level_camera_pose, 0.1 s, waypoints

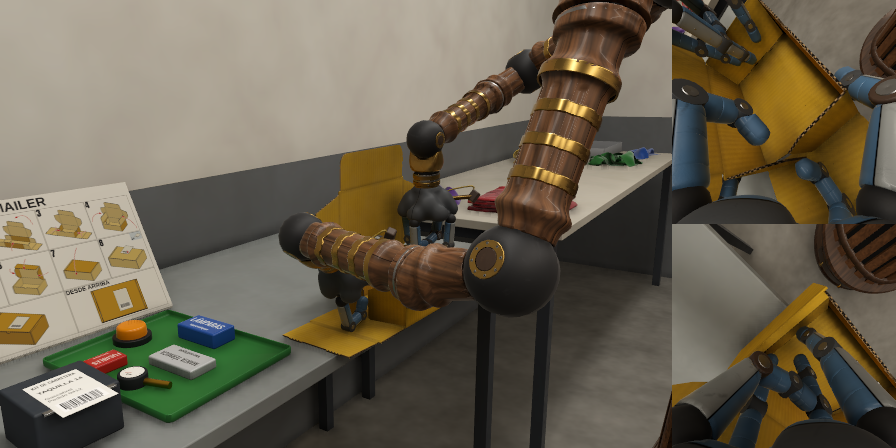R 205 407 1344, 5 100 8, -61 9 -78, 0, tips 0 33 123, 32 6 189, -1 35 190, -30 4 190. L 76 423 1184, 49 59 64, 79 0 -61, 171, tips 0 92 179, 34 0 132, 4 -98 179, -34 -1 132. Base. Camera 1255, -1 23 97, 100 2 0
R551602586505600508439509422000t500500500i500500500m500500500r500500500 L519606546549559564579500439171t500500500i500500500m500500500r500500500 B500500500

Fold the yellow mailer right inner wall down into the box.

R551606586506600508438510422000t500501500i501499500m500497500r498498501 L520607547552553567579500439156t500492500m504513502r499501500
